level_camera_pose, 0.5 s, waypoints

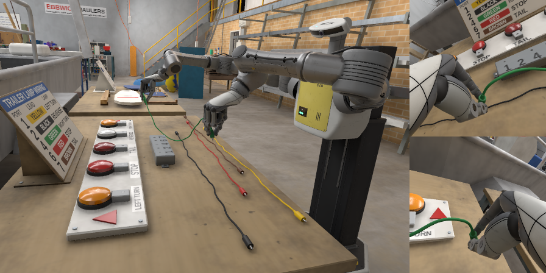R -302 236 1436, -20 98 -10, -93 -16 33, 2, tips 16 38 134, 17 63 135, 7 49 68, -11 47 60. L 38 244 878, -11 99 5, 88 7 47, 2, tips 16 -37 135, 17 -62 135, 7 -49 67, -11 -47 60. Base. Camera 370, 1 29 96, 100 -5 0
R425559609480598490407484533002t500500500i500500500m500500500r500500500 L509561470489599505588507547002t500500500i500500500m500500500r500500500 B500500500

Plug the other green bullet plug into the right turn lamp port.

R418558596472588462413493549000t501513495i502487495r500499500 L516562478476591532585504553000t501490497i502509497r500501500
